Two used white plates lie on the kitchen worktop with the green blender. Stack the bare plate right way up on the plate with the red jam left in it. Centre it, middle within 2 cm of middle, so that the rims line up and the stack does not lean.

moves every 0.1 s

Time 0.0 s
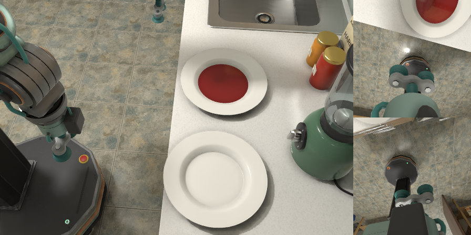C556 R449638327500600500492500400040e389561292 L488654436500600500491500400040e420560451

hold
R500502500 L500502500
R500507500e500508500 L500507500e500508500
R500515500e500516500 L500515500e499516500
R500521500e500521500 L500522500e500521500
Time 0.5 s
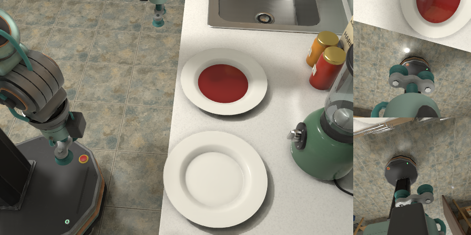C556 R448642327500600500492500400040e389565292 L488659436500600500491500400040e420563451

R500526500e501522499 L500526500e502523500
R500526500e502523499 L500526500e502523500
R500523500e501522499 L500523500e500522500
R500520500e500521500 L500520500e499521500
R499521500e500521500 L499520500e500521500
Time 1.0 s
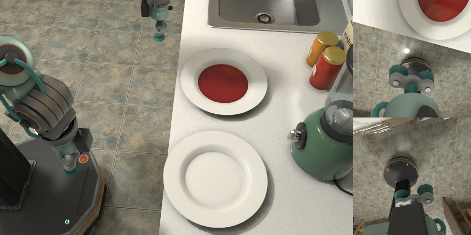C556 R449655327500600500492500400040e389576292 L488672436500600500491500400040e421575451

R499520500e500520500 L500520500e500521500
R500520500e500520500 L500520500e500520500
R500520500e500520500 L500520500e500520500
R500519500e500520500 L500519500e499520500
R500516500e499519501 L500517500e498519500
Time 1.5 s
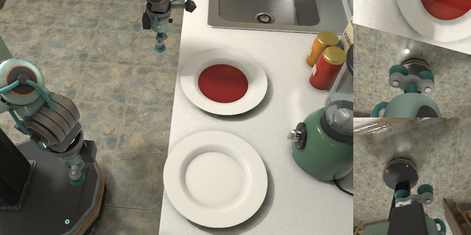C556 R449666327500600500492500400040e389587292 L488682436500600500491500400040e421586451

R500511500e498516502 L500511500e497516500
hold
hold
hold
hold
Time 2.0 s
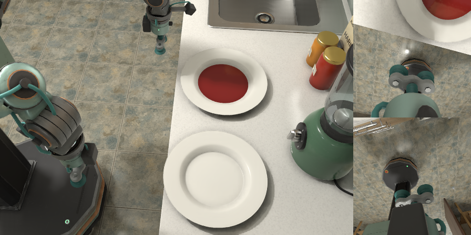C556 R449668327500600500492500400040e389591292 L488684436500600500491500400040e420590451

hold
R505503500500494500500
R512505499500488500500
R523510498500486500500
R534514497500486500500
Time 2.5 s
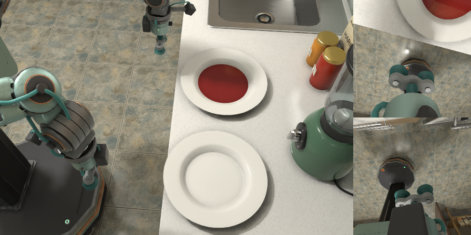C556 R455671326499600501508501400040e393592295 L488684436500600500491500400040e420590450

R544518496500485500500
R550520495500485499500
R551521495500485499500
R551521495500486499500
R552521495499486499500
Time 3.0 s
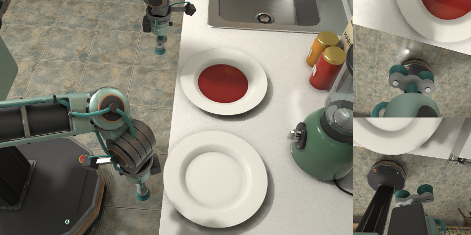C556 R482681324499600501534501406040e412599308 L488684436500600500491500400040e420590450

R551522495499485499500
R550525495500485499500
R546529495500486498500
R533534496500486498500
R519535498500485499500
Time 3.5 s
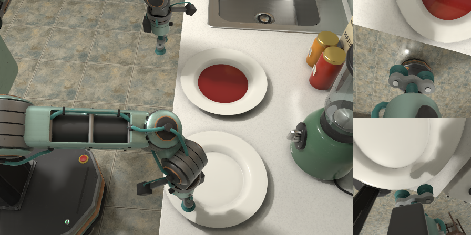C556 R504697321499600500558501418040e429617322 L488684436500600500491500400040e420590450

R508528499500485499500 L499500500
R502518500500487499500
R499508500500492499500
R499503500
hold
hold
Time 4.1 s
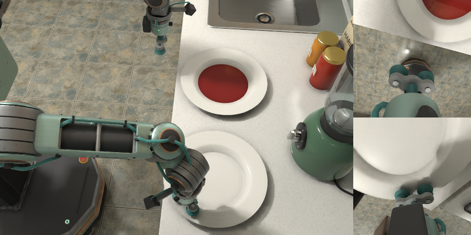C556 R505703321500600500570500428040e432621322 L488684436500600500491500400040e420590451

R500501500500500500460
R501503500
R501505500
R500506500
R500506500
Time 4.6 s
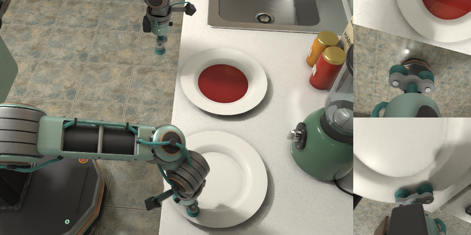C556 R505706321500600500570500428000e432623322 L488684436500600500491500400040e420590451

R500506500
R500500500
hold
hold
hold
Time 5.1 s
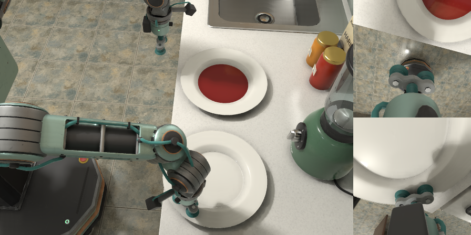C556 R505706321498600499570500428000e433623323 L488684436500600500491500400040e420590451

hold
hold
R500498500501500498500
hold
R501498500e496491501
Re495487506
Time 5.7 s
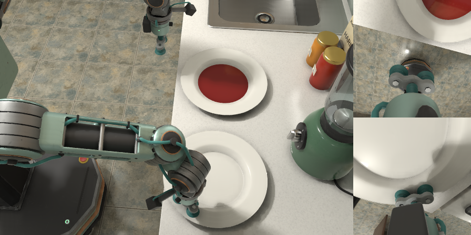C556 R505706321498600499570500428000e433622325 L488684436500600500491500400040e420590451

R500498500501500498500e495487507
Re496490506
Re498493507
Re499495508
R500499499e499497509
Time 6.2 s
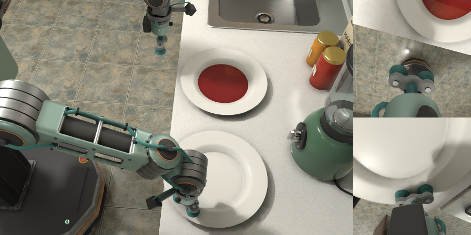C556 R505706321498600499570500428000e432619330 L488684436500600500491500400040e420590451

Re500499509
R501499500e501501509
R501496500502499497500e499498505
R500490500504499494500e494489498
R500480502507500492500e489480493
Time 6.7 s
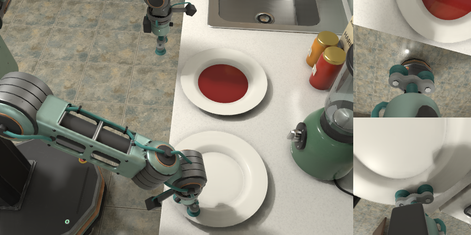C556 R505704321502600501570499429000e432619334 L489685436500600500491500400040e420590451

R499468507508500491500
R501465519507500493500
R505474538
R508487551
R509494556
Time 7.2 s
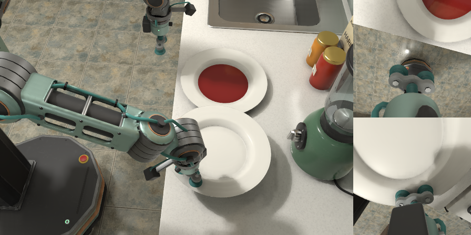C556 R507693339508599507570499428000e428611338 L488684436500600500491500400040e420590450

R509497556
R508497555
R507497555503499497500
R508496555
R508497556
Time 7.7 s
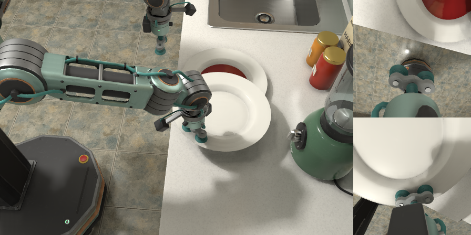C556 R512692368508599507570499428000e430616351 L488684436500600500491500400040e420590450

R509497555
R508497555
R508497555
R508499552
R508503545
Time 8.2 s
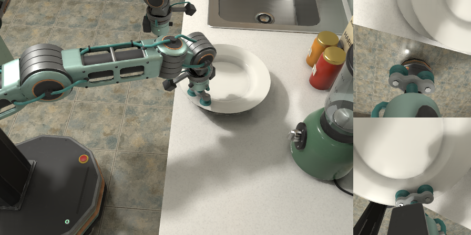C556 R516693396508599506570499429000e434632364 L488684436500600500491500400040e420590450

R506507532503500498500
R504510516
R503507504
hold
R502498501
